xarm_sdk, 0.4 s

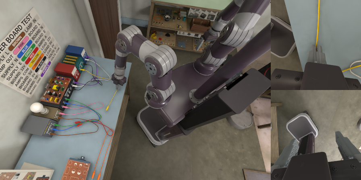R 189 -354 225, 0 0 -100, -35 -94 0, 94. L 333 292 30, -12 24 -96, 91 42 -1, 3. Base. Camera -81 448 872, 35 -27 -90, -56 -83 4
right.set_servo_cartesian([189.2, -353.7, 225.3, 179.8, 0.0, -20.3])
right.set_gripper_position(850)
left.set_servo_cartesian([332.8, 292.0, 30.5, -179.5, -15.6, 114.7])
left.set_gripper_position(23)
base.move(0.0, 0.0, 0.0)

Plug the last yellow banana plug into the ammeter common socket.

right.set_servo_cartesian([189.3, -353.7, 225.3, 179.8, 0.0, -20.4])
left.set_servo_cartesian([364.0, 238.2, 29.1, -179.5, -15.1, 111.9])
left.set_gripper_position(0)
base.move(-0.2, 0.1, 0.0)
